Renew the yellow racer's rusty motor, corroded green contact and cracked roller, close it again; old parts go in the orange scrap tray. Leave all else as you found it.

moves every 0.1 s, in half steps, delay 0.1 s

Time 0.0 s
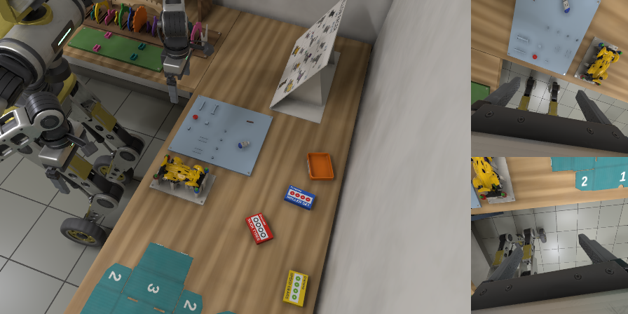C555 R414701378500600500480500402110e353670347 L471703456500600500480500402110e456650526

hold
L498500499
L495500497498498504500
L488502492495496506500
L480504486490492511500
L470502479488488516500e502506505
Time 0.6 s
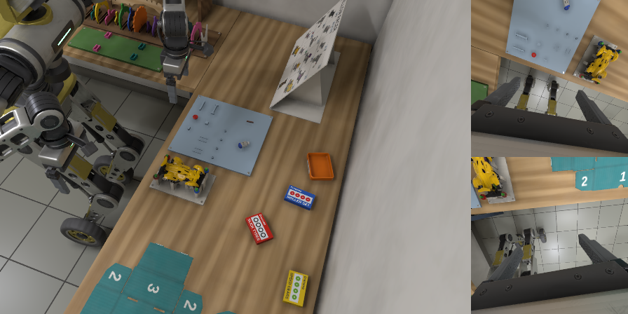C555 R414701378500600500480500402110e353670347 L468703454495600496483495402110e457652527

L461500475486484520500e502504505
L454496471484482525500e503508508
L447492468481478531500e504512511
L439488465481474535500e504514511
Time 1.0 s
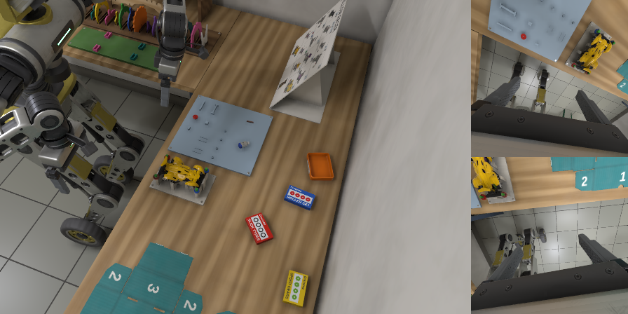C555 R414701378500600500480500402110e353670347 L458702448478596482500481402110e457653529

L435478460482470542500e504516511
L431468458482466551500e505518513
L431456458484462557500e505518513
L433444459486460562500e505524518
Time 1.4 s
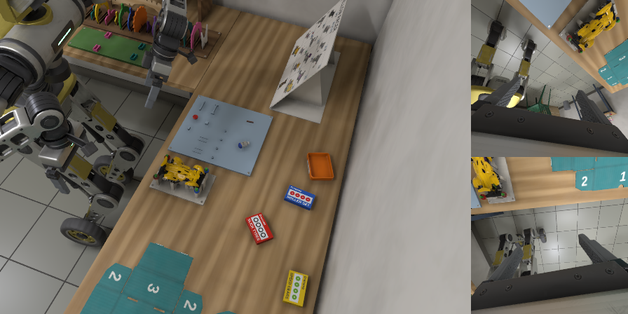C555 R414701378500600500480500402110e353670347 L443695439452579461533476409110e458657531

L437430461489460570500e504524520
L444420464494458579500e504522515
L456410466499458586500e503524517
L472402471505460591500
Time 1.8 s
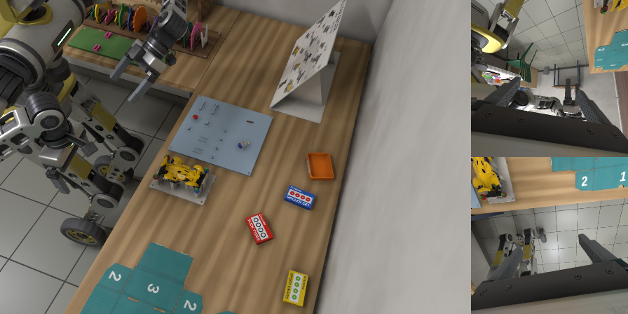C555 R414701378500600500480500402110e353670347 L430678431432542439568503427110e459662535

L487398476511464598500
L504398482515466604500e501530521
L523402489518470611500e500528524
L538412494522474617500e498528528
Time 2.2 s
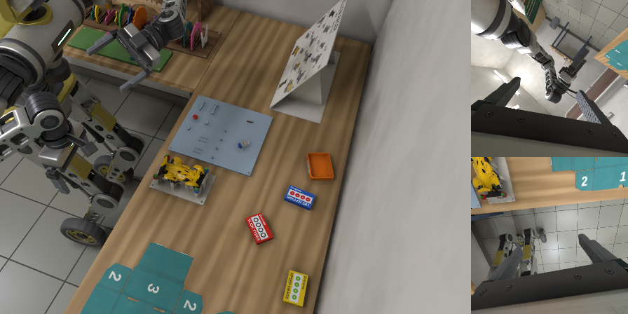C555 R414701378500600500480500402110e353670347 L430658427434502425563556446110e459668540

L555426497527480621500e498532523
L568442497530484623500e496532522
L576456494532486624500e498520519
Re500502500 L576476489536484621500e496504518
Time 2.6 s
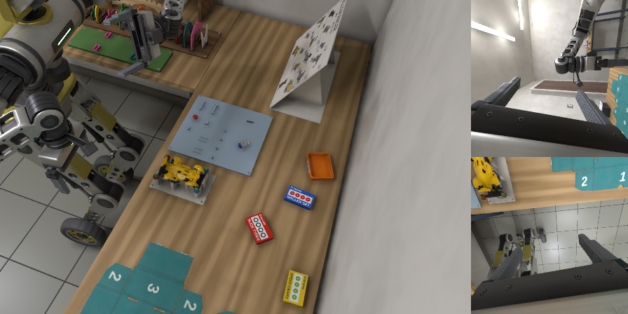C555 R414701378500600500480500402110e353670347 L443643426462470412493595470110e459673545

L567494485537482608500
L555506486537480590500
L545516490538478578500
L537524497536474573500e496460505
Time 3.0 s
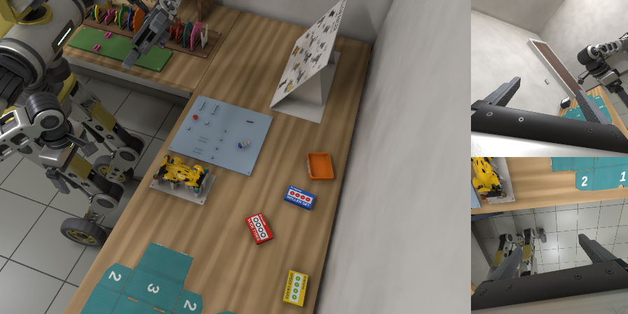C555 R414701378500600500480500402110e353670347 L457642423497481402428569489110e458668547

L528534507536472568500e494460504
L521540517535470565500e494464504
L512544526534468563500e493464501
L506546534534466558500e492464503
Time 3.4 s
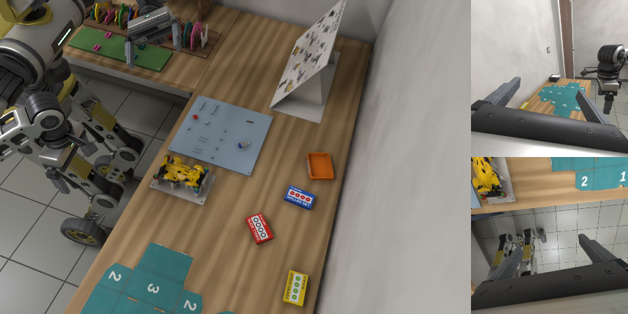C555 R414701378500600500480500402110e353670347 L462650425520513403405528484110e457660548

L500550542532464553500e491464505
L494548550532464549500
L490546557530462543500
L487544560530462539500
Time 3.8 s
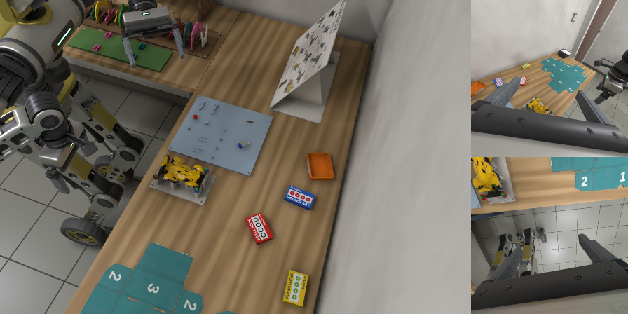C555 R414701378500600500480500402110e353670347 L461660435533547418408496461110e454652549

L485540564528462533500
L484532566528464529500e490476502
L483526565526464524500e493480501
L481522564525466518500e491478500
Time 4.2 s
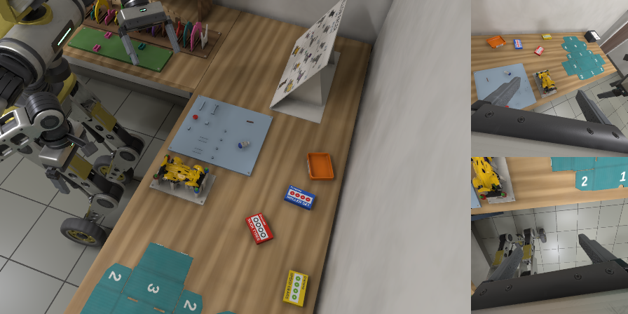C555 R414701378500600500480500402110e353670347 L458668450539571441426487434110e452647550

L482518562522470515500e490482502
L486514558520472514500e492484503
L487508551519474511500e493484501
L487506547517478506500e494486499
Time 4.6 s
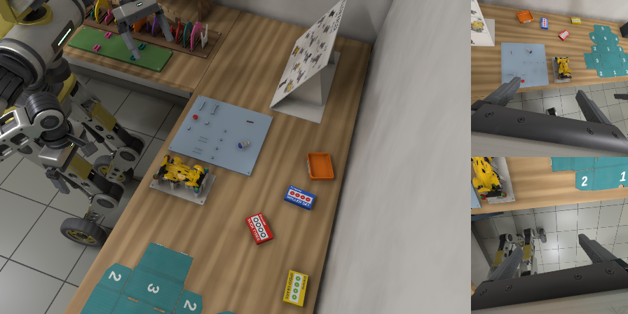C555 R414701378500600500480500402110e353670347 L455672463542583463445491417110e450643551

L488504539514482504500e496490500
L492502531512486503500
L493502523508490502500
L495502515506492501500
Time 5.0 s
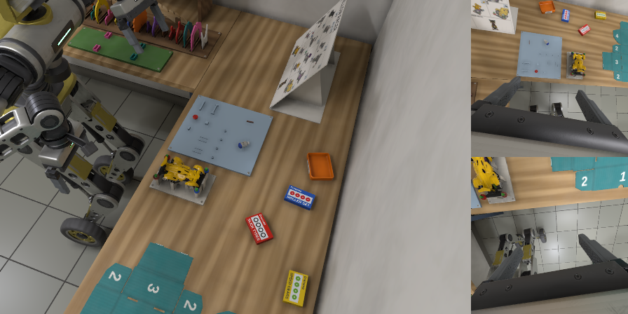C555 R414701378500600500480500402110e353670347 L452673471543587477456499410110e449641551

L498500508
hold
hold
L500500500
B506500493
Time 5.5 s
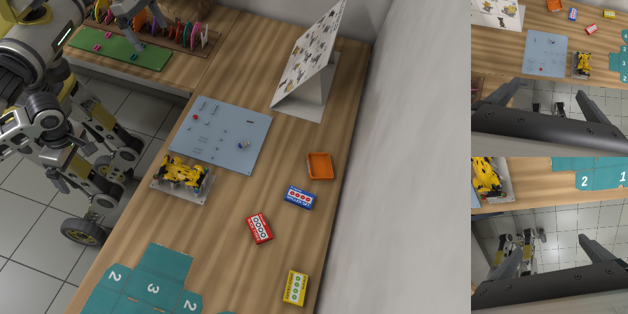C555 R414701378500600500480500402110e353670347 L452673473544588480458500409110e449640551

B518500478
B532499460
R504502497 B541498448
B543498446
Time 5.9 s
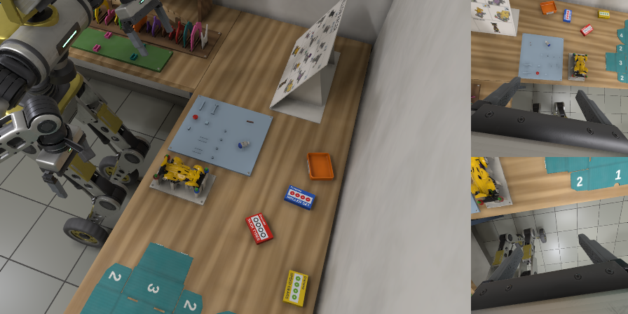C555 R414701370500600500469500405110e351670346 L463673460541588475449500414110e468640538

R498500499 B538498452
B527499466
B512500485
R499498502
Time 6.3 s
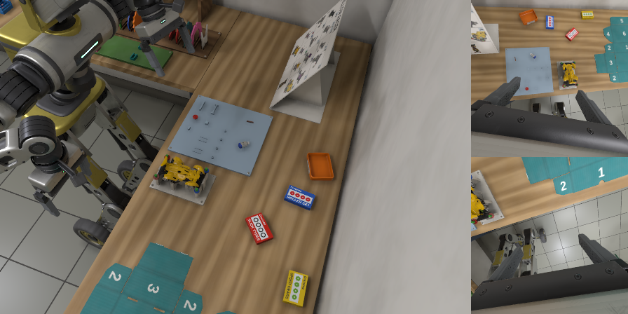C555 R415701361500600500459500409110e349670344 L472673446538588471440500420110e486640523

R498498504
hold
hold
hold
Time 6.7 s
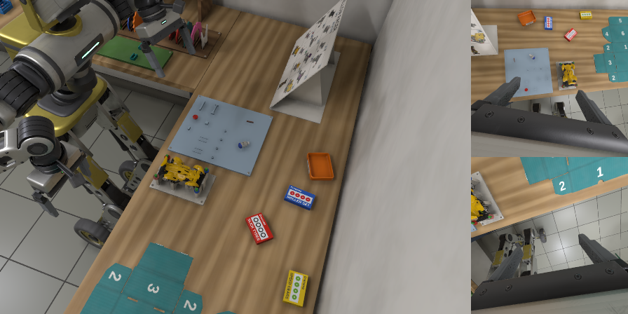C555 R414701362500600500460500408110e349670344 L472673447539588471440500420110e485640524

hold
R500502500 L500502500
R500510500e500510500 L500510500e500510500
R500522500e500522500 L500522500e500522500
R500532500e500532500 L500532500e500532500
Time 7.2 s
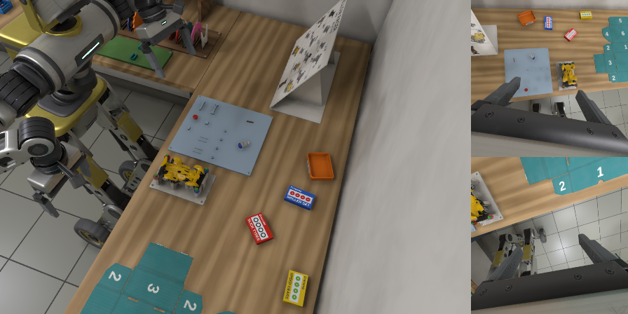C555 R414702362500600500460500408110e349673344 L472675447539588471440500420110e485643524

R500540500e500538500 L500540500e500538500
R500550500e497544501 L500550500e502544501
R500548500e497544501 L500548500e503544499
R500542500e500540500 L500542500e500540500
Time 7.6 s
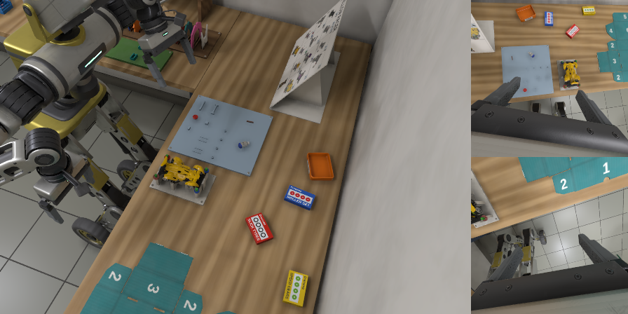C555 R414713362500600500460500409110e348682345 L472686447539588471440500420110e486652524

R500538500e500540500 L500538500e500540500
R500538500e500540500 L500540500e500540500
R500538500e500538500 L500538500e500538500
R500536500e500538500 L500534500e500536500
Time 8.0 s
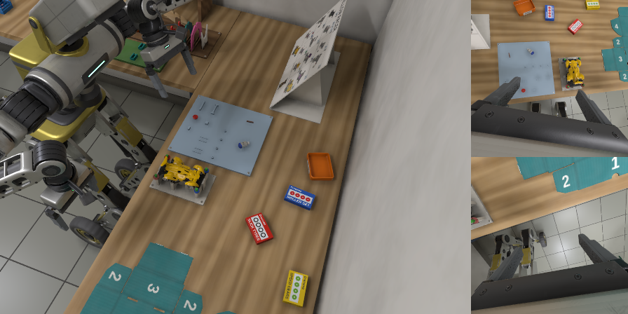C555 R414722362500600500460500408110e348691345 L472695447539588471440500420110e486661524

R500538500e500538500 L500536500e500538500
R500538500e500538500 L500538500e500538500
R500538500e500538500 L500538500e500538500
R500538500e500538500 L500538500e500538500
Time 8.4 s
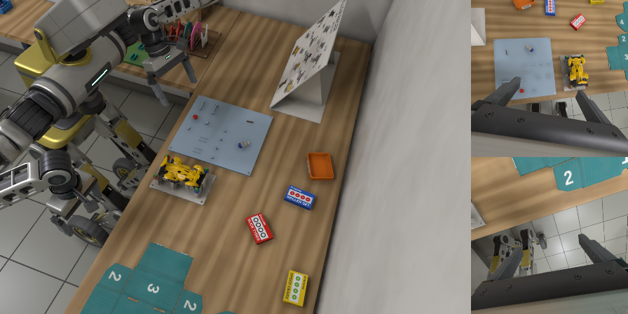C555 R414731362500600500460500408110e349699345 L472703447539588471440500420110e486669524

R500538500e500538500 L500538500e500538500
R500536500e500538500 L500536500e500538500
R500536500e500538500 L500536500e500538500
R500538500e500538500 L500538500e500538500
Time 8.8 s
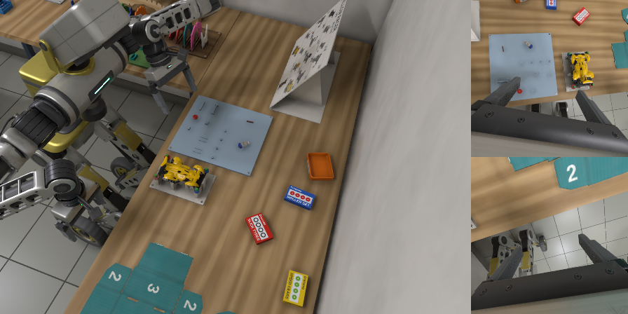C555 R414738362500600500460500408110e349708345 L472710447539588471440500420110e486678524

R500538500e500538500 L500538500e500538500
R500534500e500536500 L500534500e498536499
R500524500e503532499 L500524500e496532500
R500514500e503520499 L500514500e497520501
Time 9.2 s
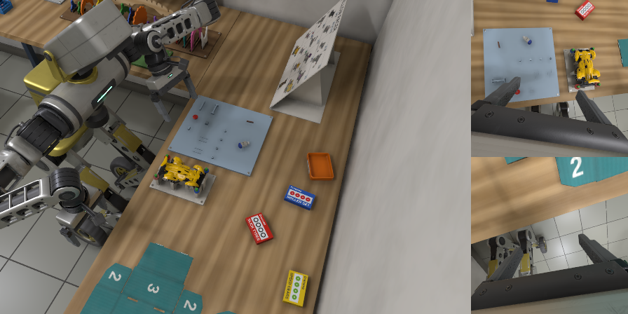C555 R414746362500600500460500408110e349716344 L472718447539588471440500420110e485686524

hold
hold
hold
hold
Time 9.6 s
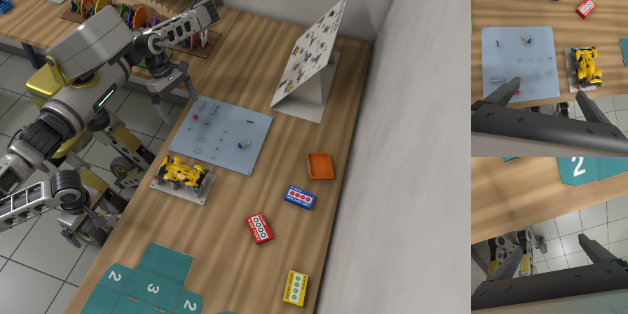C555 R414747362500600500460500408110e349716344 L472719447539588471440500420110e485687524

hold
R509478509501500503486 L500500500500500500460
R522456519503498504500 L500500500500500500460
R542452538502496505500 L500500500500500500460
R559462552501496507500 L500500500500500500461
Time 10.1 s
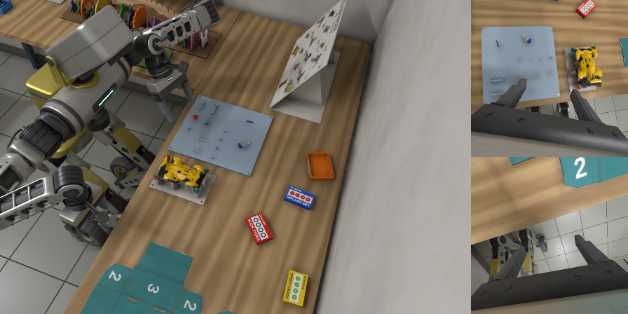C555 R419740366497600501461500408096e356706344 L472719447539588471440500420061e485687524

R570472562503498508500
R573482566504498506500 L497504496
R575486566504496506500 L483514481504500506500
R575488566504496506500e593440533 L466524464506498510500
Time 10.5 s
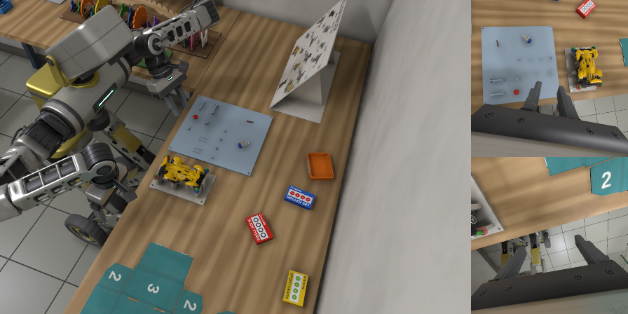C555 R435734381491600503463499407096e377689347 L470720445537589472440500420032e485686521

R575488566505498504500e592448539 L454534443504494502500
R575486566505498504500e592460544 L448540429498488490500
R575486566504498506500e592470548 L452542420489480477500
R575486566502498505500e590478554 L460540417479476461500
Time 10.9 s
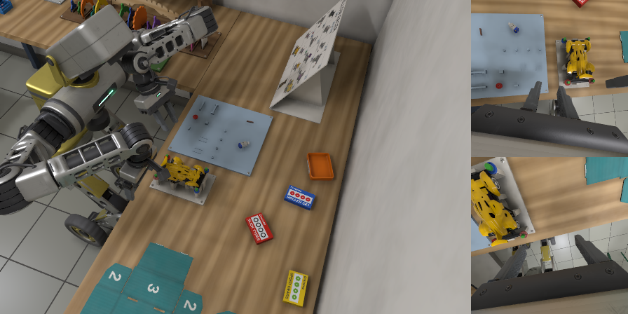C555 R450732393486599505465500406096e397680356 L461727432542587475446502416032e481681499

R573488566502496505500e583484557 L465536419474472452500
R567492559504496506500e575492558 L473534425472472451500
R547506540 L493534446480482464500
R526518524 L508530469489492481500
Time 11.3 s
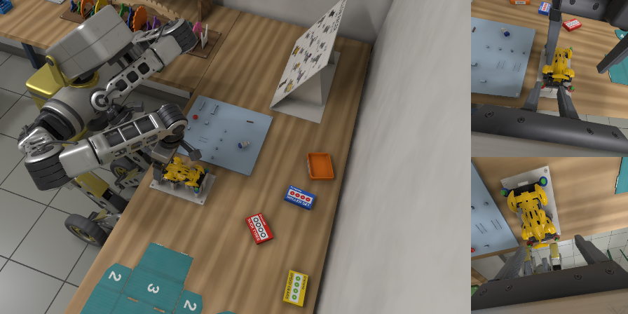C555 R465730407481598506467500406096e414678368 L454736416573563473465501406032e464678474

R511514510 L510516487
R504504502500500500500
L502500501500500500500
hold
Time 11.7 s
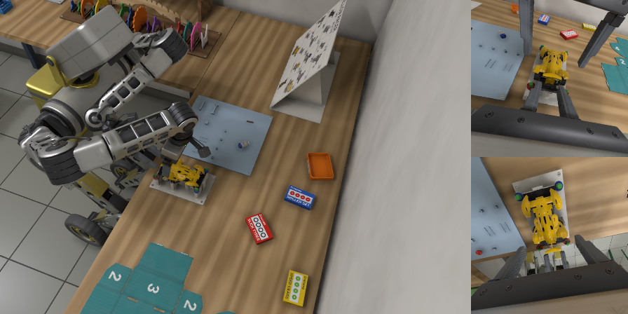C555 R467732409481598507467500406096e416679369 L456739413577558473467500406032e463679472

L500500500
hold
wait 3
R496518498 L516510494
R494534499 L528518487
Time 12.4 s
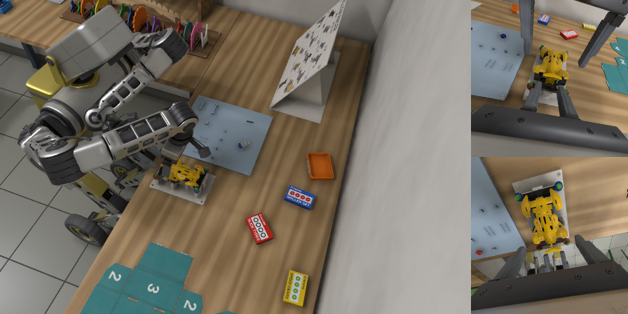C555 R467733409481598506467500406096e415679368 L457740413577558473467500406032e464679472

R493538501 L526518488
R495532502 L516514494
R496528500 L507508499
R498524499 L502504501500498500500
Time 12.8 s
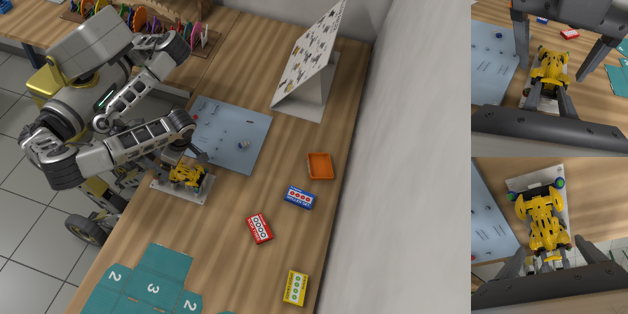C555 R466740409481598507467500406096e416682366 L461742411577558473467500406032e465681472

R500514500 L500500500
hold
hold
hold
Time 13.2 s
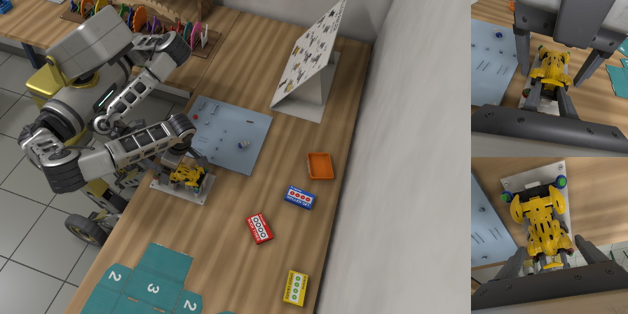C555 R466743409481598507467500406096e416683366 L461743411577558474468500405032e465681472

R498500499500498500481 L500500500500500500468
hold
R500500500
hold
hold
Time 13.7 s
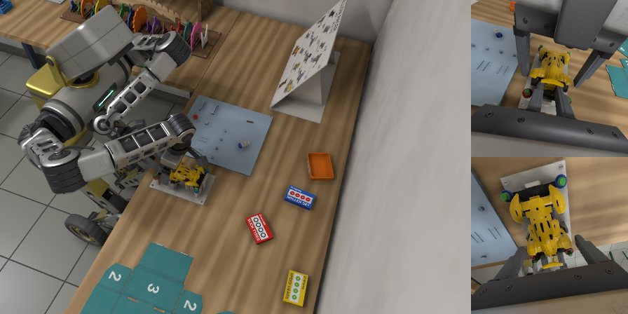C555 R466743409481598506468500405096e416683366 L461743411577558474468500405023e465681472

hold
hold
hold
hold
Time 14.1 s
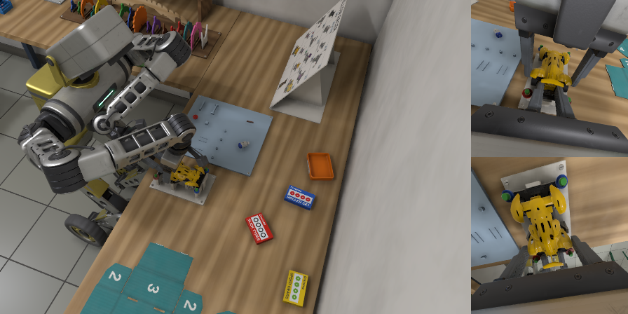C555 R466743409481598506468500405083e416683366 L461743411577558474468500405023e465681472

hold
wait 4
L497498501
L495490502
L489480504
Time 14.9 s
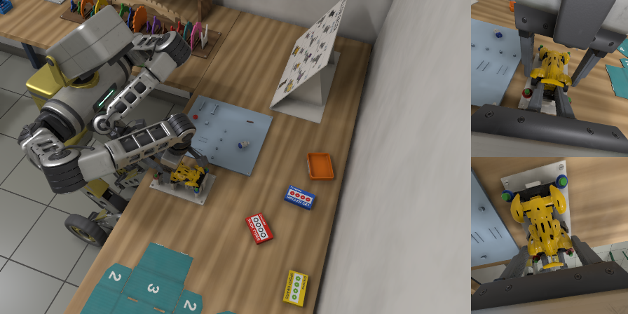C555 R466742409481598507468500405083e416683366 L461742411577558474468500405023e465681472

L479474508
L474476512
L488464516
R500502500 L496448527e497464534
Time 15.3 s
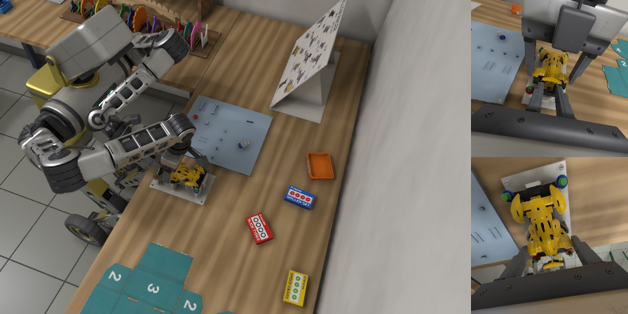C555 R466743409481598506468500405083e416683366 L457736414577558474468500405023e464678474

R500506500 L487456556e488444549
R500510500 L478474583e500460551
L502490589e523482559
L536500577e532488573
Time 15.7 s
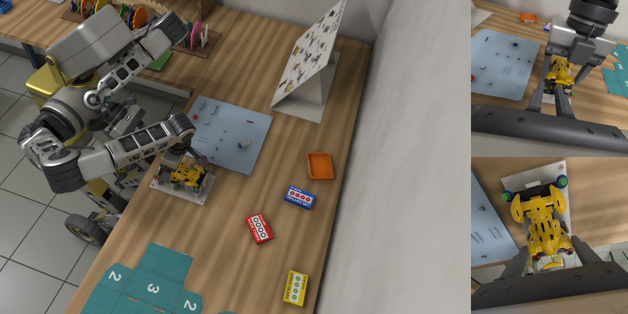C555 R466743409481598506468500405083e416683366 L454729427577558473467500406023e465670486

L568512548e541504573
L587526521e547522560
L571558509
L540582510
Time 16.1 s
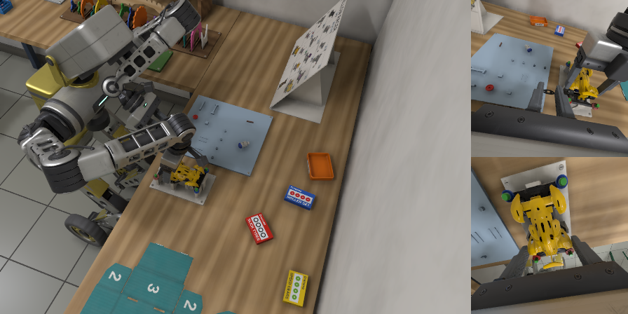C555 R466743409481598506468500405083e416683366 L471736436577558474468500405023e474674498

L518580509
L508564506
L503546504
L499530502
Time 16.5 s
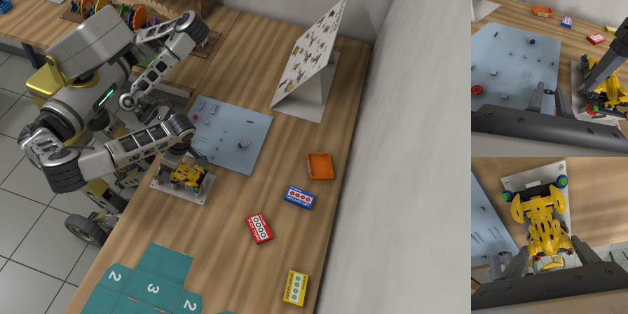C555 R466743409481598506468500405083e416683366 L473749438577558474468500405023e478681493

L500520500
L501514498
L501508498
Le496496498
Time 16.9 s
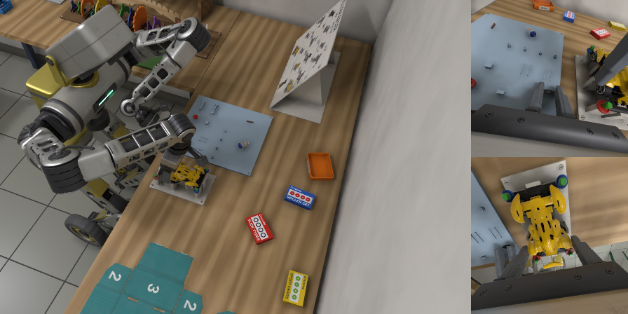C555 R466743409481598506468500405083e416683366 L473753438577558474468500405023e479683491

hold
hold
L500502500500500500510
hold
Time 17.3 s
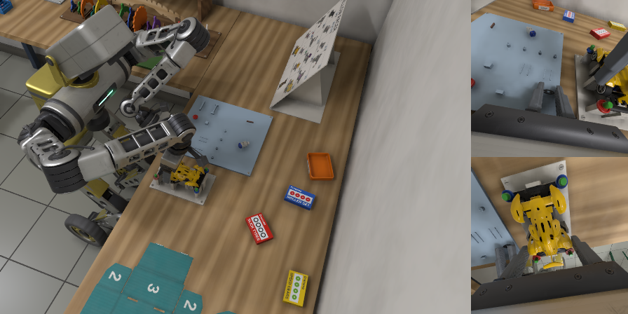C555 R466743409481598506468500405083e416683366 L473753438577558473468500405033e478682490

hold
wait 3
L500500500
L491488500
L477476498501500503500
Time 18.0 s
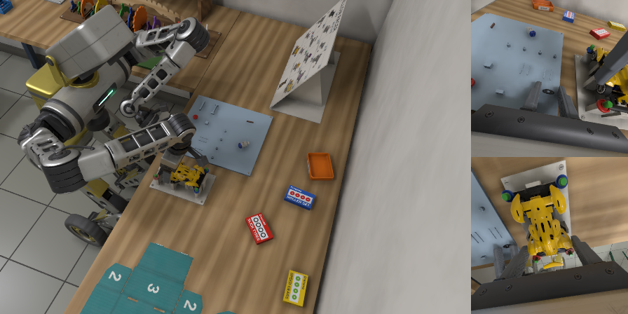C555 R466743409481598506468500405083e416683366 L472751438577558474468500405033e478682490

L451476488504500511500
L430484480507500523500
L433488473514500540500
L448490464519500553500
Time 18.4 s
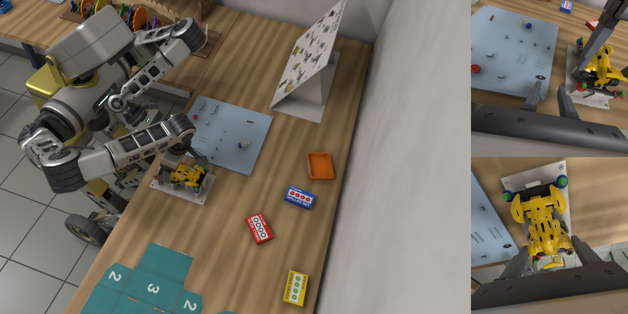C555 R466743409481598506468500405083e416683366 L459748434566572478468500405033e476681487

L461482446515500547500
L472474433508500526500e488504470
L490472433495502487500e459478452
L508472442485502453500e436464443
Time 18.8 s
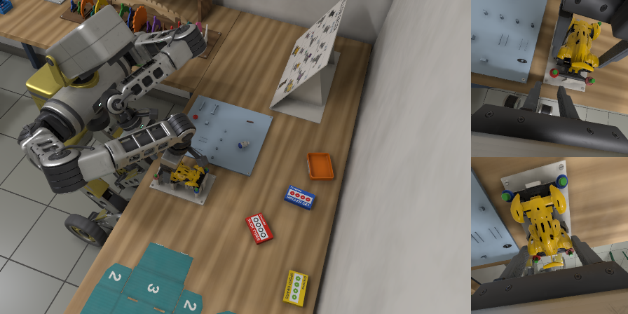C555 R466743409481598506468500405083e416683366 L453743421553583482467500405033e473682482

L517478450480500444500e434468447
L524486458482500454500
L529502472491500473500
L530518483496500489500
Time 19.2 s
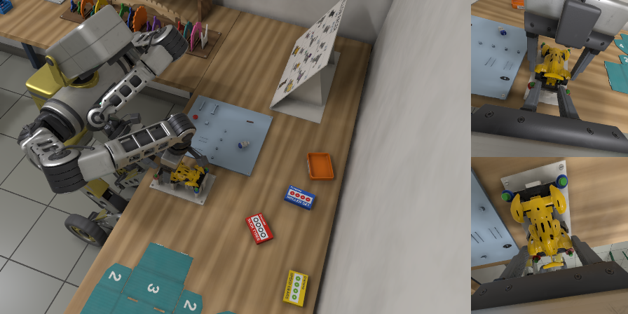C555 R466743409481598506468500405083e416683366 L458740412577559474468500405033e462678473

L521526492
L511528496
L504526500
L502528501
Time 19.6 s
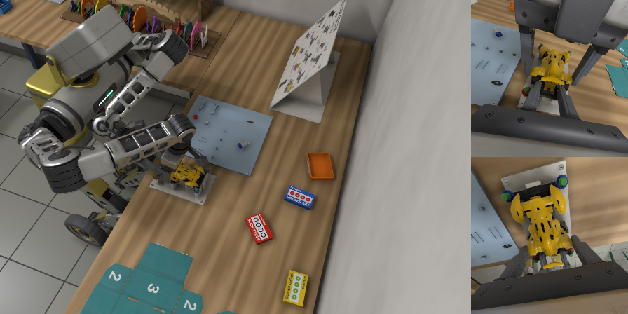C555 R466743409481598506468500405083e416683366 L461744411578556473468499405033e463680471

L499530502
hold
hold
R500502500
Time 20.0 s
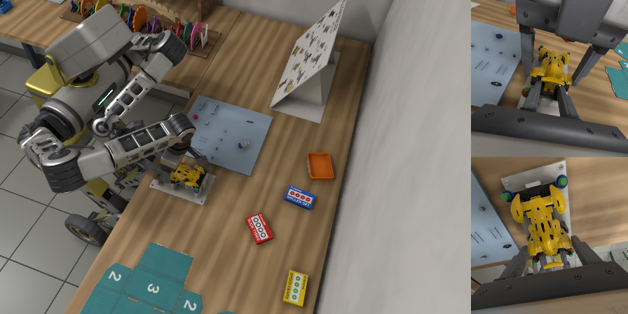C555 R466743409482598506468500405083e416683366 L461744411579554473468499405033e463680471

R500494500
R500482500
R500472500e493484506
R501460498e491480509
R503468499
